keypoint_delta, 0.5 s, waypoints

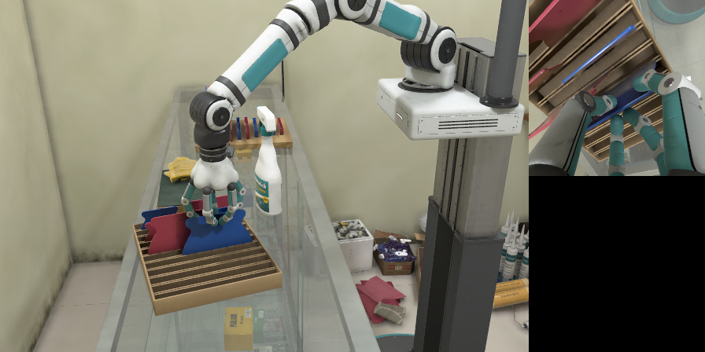R -122 576 1098, -2 100 6, 33 7 -94, 15, tips 0 -14 147, 43 -14 147, 9 13 146, -9 13 146, -42 -14 147. Base. Camera 696, -1 40 92, 100 2 0

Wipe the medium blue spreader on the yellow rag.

R501508498503501492497500509t500508499i492503501m497495500r504495500l508503501 B500500500
